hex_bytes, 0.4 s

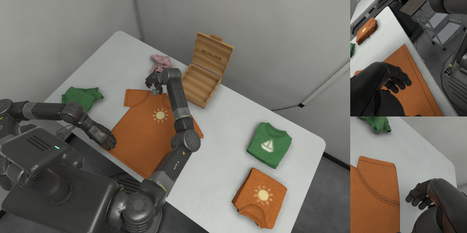R -118 997 604, 0 100 0, -80 0 60, 57, tips 15 12 124, 21 84 126, 4 85 125, -12 84 122, -28 87 109. L -346 981 298, 0 100 0, -82 0 57, 56, tips 15 -13 124, 21 -84 125, 4 -85 125, -12 -84 121, -26 -83 111. Base. Camera 1072, -1 91 41, 100 1 0

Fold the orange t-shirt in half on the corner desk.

7FE7FF97B8008008006F88008038017FF7F27FA8017E18018017E18008007F47FF80375EA247FF80480A6F37FF8037FF8008118008018218008008118007FF80F7FE800800800
